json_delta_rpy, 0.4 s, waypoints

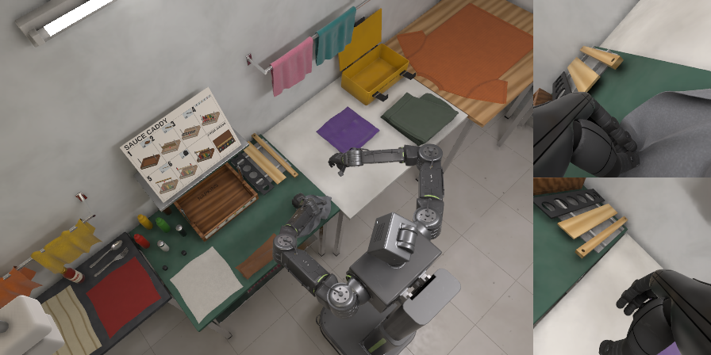R 550 -243 182, -7 0 -100, 100 1 -7, 40, tips 13 13 104, 17 66 105, 3 66 106, -10 66 102, -23 68 92. L 573 -43 33, 3 -1 -100, -98 20 -3, 0, tips 12 -24 104, 17 -36 103, 4 -36 104, -11 -38 103, -23 -40 92. Base. Camera -64 469 1821, 43 -23 -87, -63 -77 -10

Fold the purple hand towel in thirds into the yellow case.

{"right": {"position": {"x": 1.0, "y": -0.2, "z": -0.6}, "thumb": {"thumb_x": -0.1, "thumb_y": -0.2, "thumb_z": 0.0}, "middle": {"middle_x": 0.8, "middle_y": 0.3, "middle_z": -0.5}, "little": {"little_x": -0.3, "little_y": -0.4, "little_z": -0.6}}, "left": {"position": {"x": 2.4, "y": 1.4, "z": 11.4}, "rotation": {"roll": 0.0, "pitch": -0.1, "yaw": 0.1}, "thumb": {"thumb_x": 1.8, "thumb_y": -15.3, "thumb_z": -4.3}, "index": {"index_x": -1.0, "index_y": 5.6, "index_z": -2.4}, "middle": {"middle_x": 0.2, "middle_y": 2.3, "middle_z": -1.2}, "ring": {"ring_x": 0.0, "ring_y": -0.8, "ring_z": -0.1}, "little": {"little_x": 0.5, "little_y": -0.2, "little_z": -0.1}}, "base": {"forward": 0.0, "left": -0.2, "turn_left": 0.0}}
